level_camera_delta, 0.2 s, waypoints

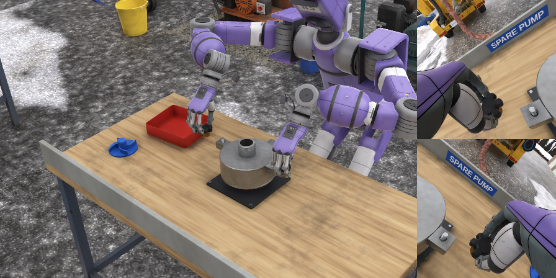R -95 1043 1652, 0 100 0, -64 0 -77, 32, tips 15 23 124, 21 68 125, 4 72 125, -12 64 122. L 144 1043 1401, 0 100 0, 63 0 78, 32, tips 15 -24 124, 21 -69 126, 4 -73 125, -12 -64 122. Base. Camera 1200, -4 55 83, 100 8 0

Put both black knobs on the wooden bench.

R484547509500497500485t501518496i499489497m500493498r500500500 L508548481500512500486t501482495i499512497m501507498r500500500 B500500500
